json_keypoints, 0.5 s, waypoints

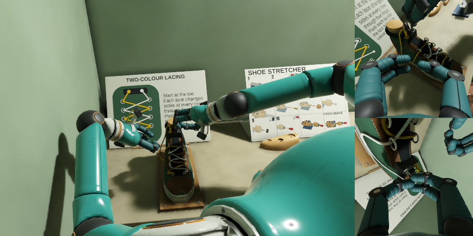R 628 -80 176, 78 40 -48, 1 77 64, 0, tips 0 -7 130, 12 2 130, -12 -1 130. L 603 22 157, 19 -79 -58, -98 -11 -18, 13, tips 0 16 130, 12 -14 130, -12 -14 130. Base. Camera -125 320 613, 79 -42 -44, -49 -87 -5
{"right": {"points": [534.7, -127.9, 234.0, 628.2, -88.1, 169.5, 628.4, -72.8, 182.3], "thumb": [0.0, -7.1, 129.7], "index": [11.5, 2.4, 130.5], "middle": [-11.5, -0.6, 129.8]}, "left": {"points": [580.1, 117.3, 225.9, 587.0, 20.1, 153.9, 619.1, 23.7, 159.7], "thumb": [0.0, 15.7, 129.5], "index": [11.5, -14.4, 130.2], "middle": [-11.5, -14.0, 130.3]}, "base": [0.0, 0.0, 0.000]}

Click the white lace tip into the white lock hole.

{"right": {"points": [535.0, -127.9, 228.3, 628.4, -88.0, 163.6, 628.6, -72.6, 176.4], "thumb": [0.0, -4.9, 127.6], "index": [11.5, 1.2, 129.4], "middle": [-11.5, -1.6, 129.8]}, "left": {"points": [580.1, 117.3, 224.4, 586.6, 20.1, 152.4, 619.2, 23.7, 158.2], "thumb": [0.0, 15.6, 129.4], "index": [11.5, -15.1, 130.3], "middle": [-11.5, -14.3, 130.1]}, "base": [0.2, -0.1, 0.000]}
